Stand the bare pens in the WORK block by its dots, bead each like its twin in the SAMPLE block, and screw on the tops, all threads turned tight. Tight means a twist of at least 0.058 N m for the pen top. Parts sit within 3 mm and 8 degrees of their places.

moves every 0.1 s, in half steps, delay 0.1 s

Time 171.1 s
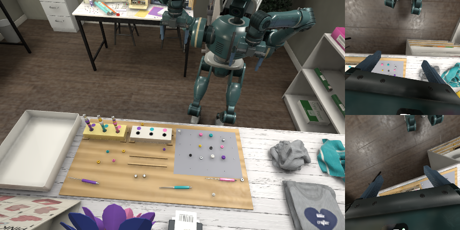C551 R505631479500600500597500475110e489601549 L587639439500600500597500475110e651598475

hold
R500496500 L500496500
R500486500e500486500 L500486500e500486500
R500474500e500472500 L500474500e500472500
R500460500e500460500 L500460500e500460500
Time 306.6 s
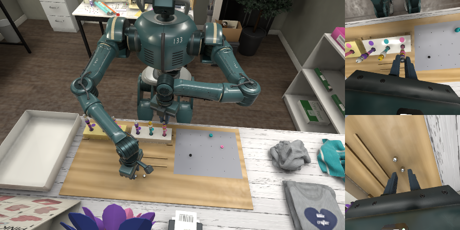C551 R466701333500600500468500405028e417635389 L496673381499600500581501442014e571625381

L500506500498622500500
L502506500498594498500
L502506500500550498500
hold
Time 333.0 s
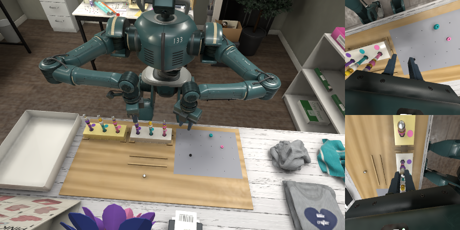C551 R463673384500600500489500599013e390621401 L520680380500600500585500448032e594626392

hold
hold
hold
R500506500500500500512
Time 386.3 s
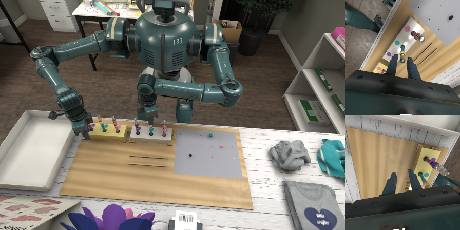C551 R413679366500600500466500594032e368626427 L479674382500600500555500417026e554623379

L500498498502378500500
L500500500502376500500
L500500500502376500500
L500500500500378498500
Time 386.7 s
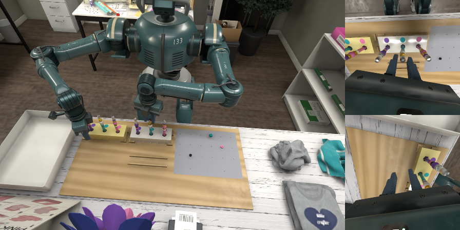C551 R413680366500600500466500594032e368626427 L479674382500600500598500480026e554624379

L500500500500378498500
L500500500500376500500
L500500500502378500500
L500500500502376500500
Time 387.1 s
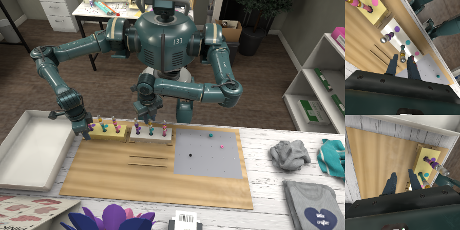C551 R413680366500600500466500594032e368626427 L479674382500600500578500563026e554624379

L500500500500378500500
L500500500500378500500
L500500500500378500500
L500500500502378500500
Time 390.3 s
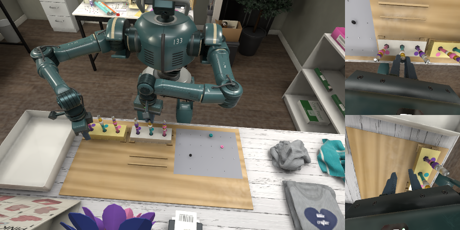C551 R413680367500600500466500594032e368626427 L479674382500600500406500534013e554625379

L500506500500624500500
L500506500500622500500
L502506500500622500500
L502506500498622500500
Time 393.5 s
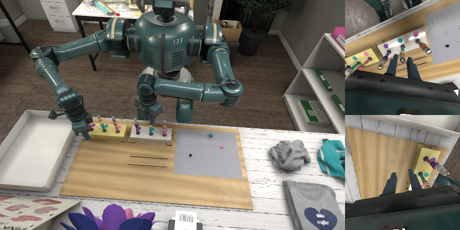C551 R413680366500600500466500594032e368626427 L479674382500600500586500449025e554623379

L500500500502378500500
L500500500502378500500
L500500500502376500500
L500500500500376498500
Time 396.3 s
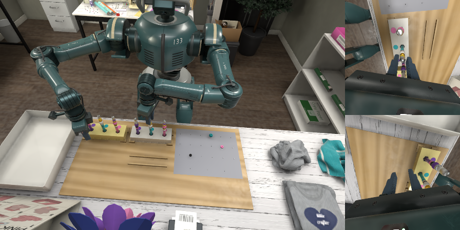C551 R413680366500600500466500594032e368626427 L479674382500600500465500406014e554625379

hold
L500502500500508500500
L500502500500548500495
L500504500500592500500
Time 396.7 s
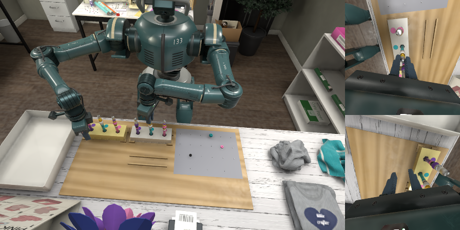C551 R413680366500600500466500594032e368626427 L479674382500600500460500408014e554625379

L500504500500614500500
L500506500500618500500
L500506500500618500500
L500506500500618500500
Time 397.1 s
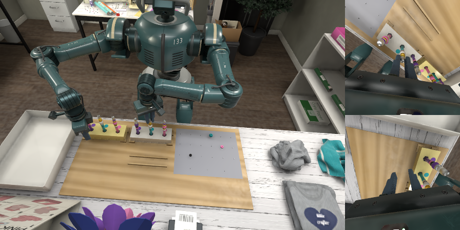C551 R413679367500600500466500594032e368626427 L479674382500600500403500476014e554625379

L500506500498618500500
L500506500498618500500
L500506500500618500500
L500506500500620500500
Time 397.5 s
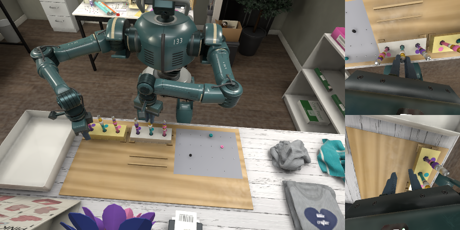C551 R413680367500600500466500594032e368626427 L479674382500600500412500548014e554624379

L500506500500620500500
L502506500500620500500
L502506500500618500500
L502506500498618502500
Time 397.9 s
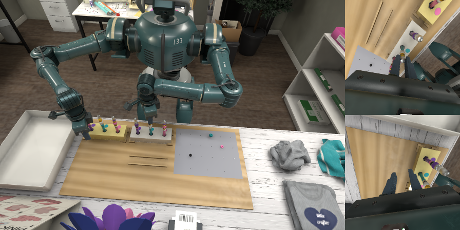C551 R413680367500600500466500594032e368626427 L479674382500600500480500598014e554624379

L500506500498618502500
L500506500500618500500
L500506500500618498500
L500506500498620500500
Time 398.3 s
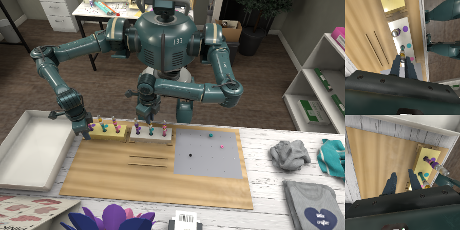C551 R413679367500600500466500594032e368626427 L479674382500600500569500573014e554624379

L502506500498618500500
L502506498500618500500
L500504498500618500500
L500504500500620500500
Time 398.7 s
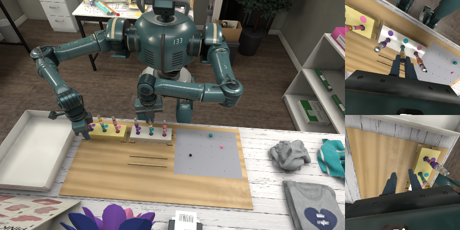C551 R413679367500600500466500594032e368626427 L479675382500600500600500496013e555623379

L500504500498620500500
L500504500498618500500
L500504500500620500500
L500502500500612500500
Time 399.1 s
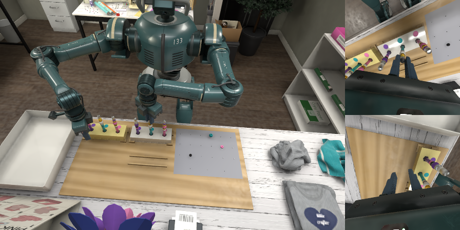C551 R413679367500600500466500594032e368626427 L479675382500600500570500429014e554623379

L500502500500572500500
hold
hold
hold
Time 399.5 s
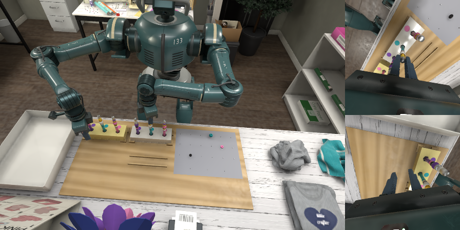C551 R413679367500600500466500594032e368626427 L479675382500600500534500406013e554623379

L500502500500500500519
hold
hold
hold
hold
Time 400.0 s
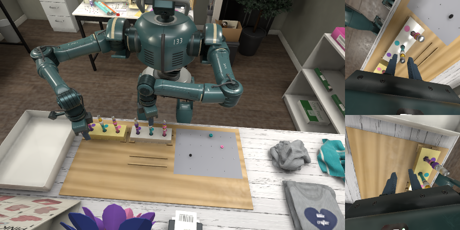C551 R413680366500600500466500594032e368626427 L479675382500600500534500406032e554623379

hold
L500486500500498500500
L502464500500494500500
L512446497500488500500
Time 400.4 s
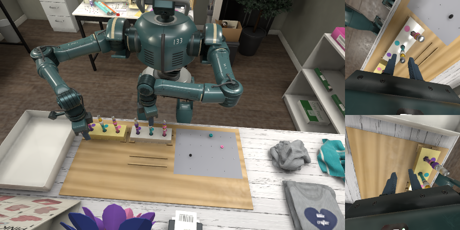C551 R413680366500600500466500594032e368626427 L479674382500600500535500406032e554623379

L528440496500480500500e524462502
L552452497500474500500
L576476495500470500500
L596504494500468500500
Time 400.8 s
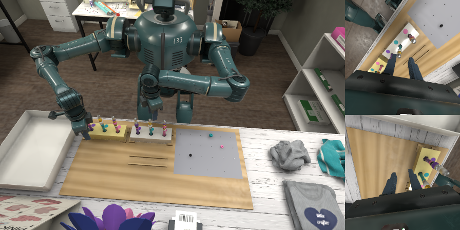C551 R413679366500600500466500594032e368625427 L485663382500600500547500412032e560616379

L604528491500464500500
L602548494502462500500
L596560494502462498500
L580562495500466498500
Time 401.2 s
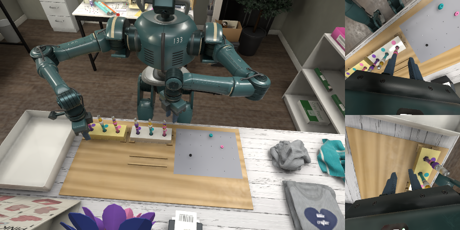C551 R413680366500600500466500594032e368625427 L509669380499600500571501429032e586622387

L556558496500474500500
L532542498500484500500
L514522499500492498500
hold
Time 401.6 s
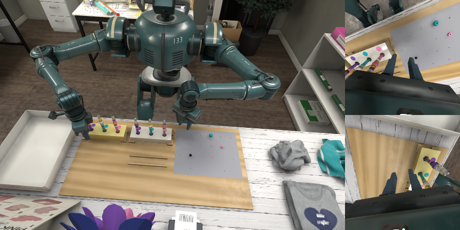C551 R413679366500600500466500594032e368625427 L519680380500600500582500442032e594626392

L500500498500500500500
L500500498
hold
hold
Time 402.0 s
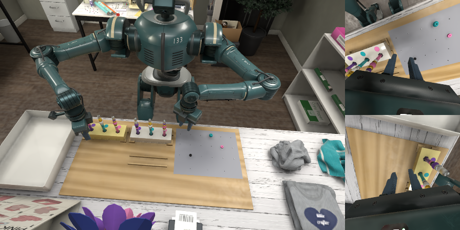C551 R413680366500600500466500594032e368625427 L519680379500600500582500442032e594626392

hold
hold
hold
hold
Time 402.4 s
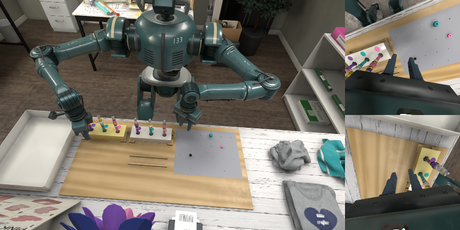C551 R413680366500600500466500594032e368625427 L519680379500600500582500442032e594626392

hold
hold
hold
hold
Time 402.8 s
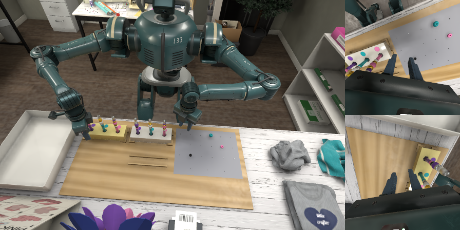C551 R413680366500600500466500594032e368625427 L519680379500600500582500442032e594626392

done
